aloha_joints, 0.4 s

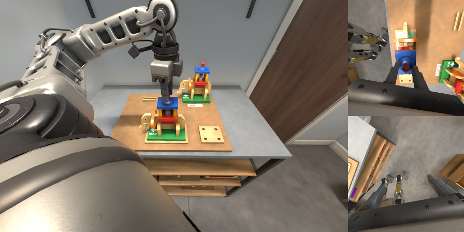R joints -23 126 40 111 -55 89 -141, 368 -285 1159, 0 0 -100, 0 -100 0, 110. L joints 99 77 -77 126 -75 106 -10, 322 304 1091, -1 0 -100, 88 48 0, 34. Torso joints 444. Base. Head 44 45. Camera 99 57 1320, 51 49 -71, 69 -72 0
[1.725, 1.336, -1.349, 2.194, -1.313, 1.853, -0.170, 0.31, -0.395, 2.197, 0.694, 1.931, -0.962, 1.550, -2.452, 1.00, 0.444, 0.000, 0.000, 0.000, 0.768, 0.784]

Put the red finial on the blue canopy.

[1.763, 1.313, -1.316, 2.168, -1.271, 1.907, -0.157, 0.31, -0.395, 2.196, 0.694, 1.931, -0.962, 1.550, -2.453, 1.00, 0.444, 0.000, 0.000, 0.000, 0.768, 0.785]
